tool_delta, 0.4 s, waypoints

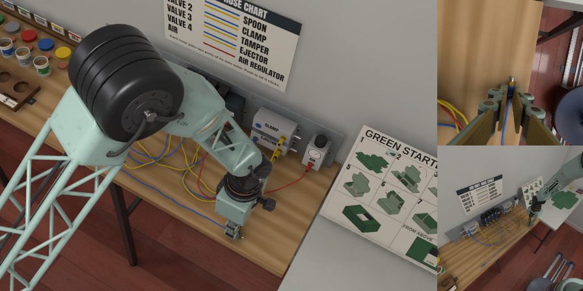R 111 1223 574, 0 100 0, -50 0 -87, 11. Base. Camera 2098, 4 82 57, 100 -5 0

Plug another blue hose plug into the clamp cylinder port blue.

R500499480500500494490 B500500500
